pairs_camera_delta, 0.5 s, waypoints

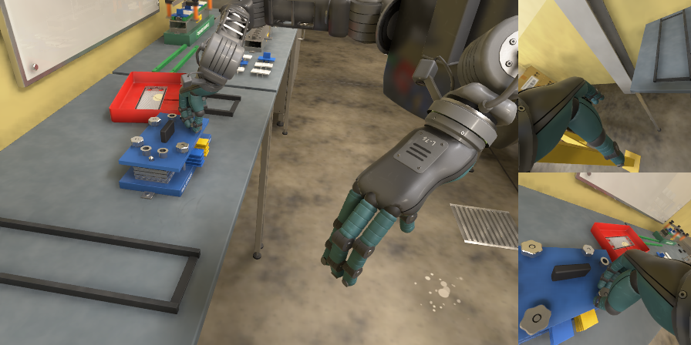R -159 -117 956, -6 83 56, -59 -48 65, 17, tips 20 31 123, 24 60 124, 8 66 126, -10 43 56. L 127 76 441, -6 83 56, 85 -26 47, 96, tips 15 12 123, 21 -106 124, 4 -106 125, -13 -107 122. Base. Camera 533, 5 -83 -56

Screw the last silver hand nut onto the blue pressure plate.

R: position x=+5 y=+0 z=+6 rotation rx=+1.8 ry=-32.2 rz=-22.7 grip=+15 thumb thumb_x=-3 thumb_y=-9 thumb_z=+1 index index_x=-1 index_y=+10 index_z=+0 middle middle_x=-1 middle_y=+8 middle_z=+0 ring ring_x=+0 ring_y=-1 ring_z=+4 | L: position x=+2 y=+0 z=+3 rotation rx=+0.1 ry=+0.1 rz=-0.1 | base forward=+0 left=+0 turn_left=+0.0
